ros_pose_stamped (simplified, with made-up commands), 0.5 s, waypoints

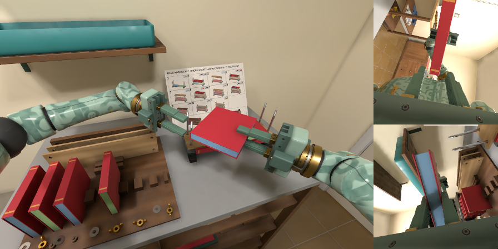R 484 -9 254, 28 96 -1, -1 0 -100, 22. L 472 142 258, -27 -96 -11, -6 -10 99, 38. Base. Head 18 37. Camera 160 27 512, 76 24 -60, 31 -95 0
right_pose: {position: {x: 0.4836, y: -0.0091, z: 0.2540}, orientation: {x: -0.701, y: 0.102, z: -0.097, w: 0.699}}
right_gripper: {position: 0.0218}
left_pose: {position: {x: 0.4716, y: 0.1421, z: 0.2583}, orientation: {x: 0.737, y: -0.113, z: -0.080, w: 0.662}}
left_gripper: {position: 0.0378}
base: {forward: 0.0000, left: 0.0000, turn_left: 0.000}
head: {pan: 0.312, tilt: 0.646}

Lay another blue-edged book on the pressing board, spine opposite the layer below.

right_pose: {position: {x: 0.5736, y: -0.0181, z: 0.1925}, orientation: {x: -0.689, y: 0.217, z: -0.196, w: 0.663}}
right_gripper: {position: 0.0002}
left_pose: {position: {x: 0.4079, y: 0.2358, z: 0.2101}, orientation: {x: 0.855, y: -0.267, z: -0.058, w: 0.441}}
base: {forward: -0.0001, left: 0.0001, turn_left: 0.000}
head: {pan: 0.314, tilt: 0.646}
